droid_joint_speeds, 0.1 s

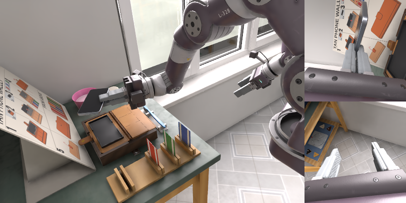R joints 9 45 39 104 148 52 -8, 461 -158 -10, 62 33 -71, 48 -88 1, 69. L joints 0 40 65 45 79 -84 60, 521 404 159, 23 97 1, -2 1 -100, 7. Torso joints 709. Base. Camera -34 528 499, 74 -38 -56, -53 -84 -12

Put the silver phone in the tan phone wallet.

[0.00, 0.00, 0.00, 0.00, 0.00, 0.00, 0.00, 0.26, 0.00, 1.01, -1.02, -0.74, 1.37, -0.12, -0.82, 1.00, 0.000, 0.000, 0.000, 0.00]
